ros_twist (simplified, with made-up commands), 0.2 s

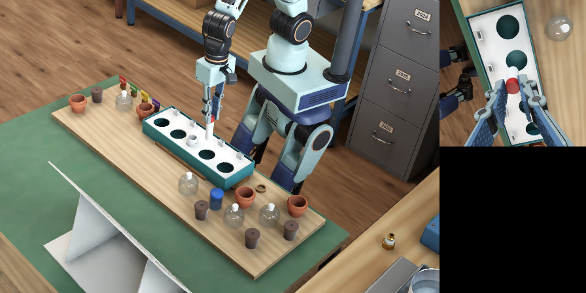R 418 165 198, 0 1 -100, 97 24 0, 19. Base. Camera 1220 1326 1230, -46 -63 -63, -84 53 9

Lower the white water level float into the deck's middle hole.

twist: {linear: {x: 0.068, y: -0.152, z: -0.015}, angular: {x: 0.00, y: 0.00, z: 0.00}}
gripper: {position: 0.000}
cmd_vel: {linear: {x: 0.000, y: 0.000}, angular: {z: 0.00}}
